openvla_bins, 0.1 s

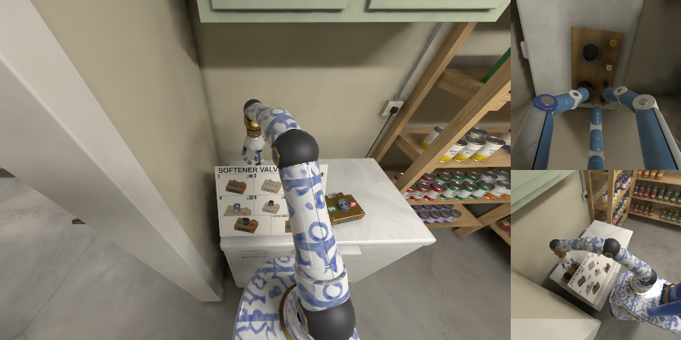R -4 -40 797, 1 71 71, -38 65 -65, 24, tips 0 -20 147, 18 10 146, -17 10 146. Base. Camera 703, 0 -70 -71

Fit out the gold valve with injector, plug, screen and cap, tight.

133 144 134 128 125 125 45 128 128 128 128 128 128 128 128 128 128 128 128
